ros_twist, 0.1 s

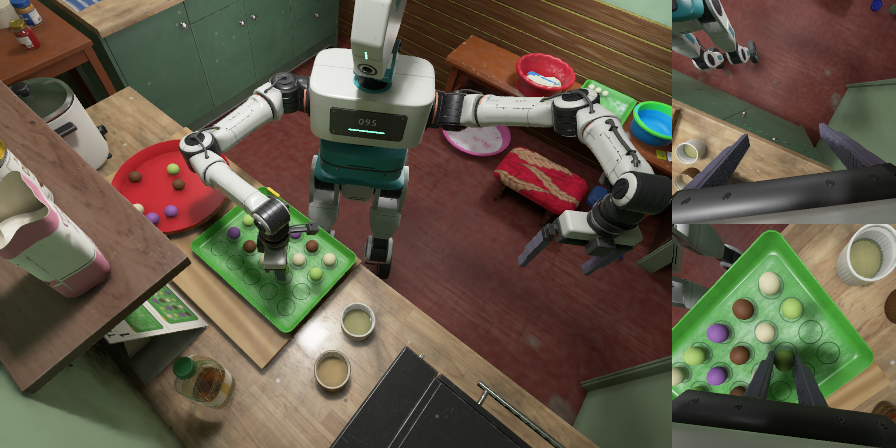R 506 -178 76, -1 -1 -100, 99 12 -1, 33. L 499 441 271, 0 0 -100, 0 100 0, 128. Base. Camera 918 -14 989, -53 -4 -85, -12 99 4

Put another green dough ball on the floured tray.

right_twist: {linear: {x: 0.004, y: 0.004, z: -0.064}, angular: {x: 0.01, y: 0.00, z: 0.05}}
right_gripper: {position: 0.043}
left_twist: {linear: {x: 0.000, y: 0.000, z: 0.000}, angular: {x: 0.00, y: 0.00, z: 0.00}}
left_gripper: {position: 0.128}
cmd_vel: {linear: {x: 0.000, y: 0.000}, angular: {z: 0.00}}
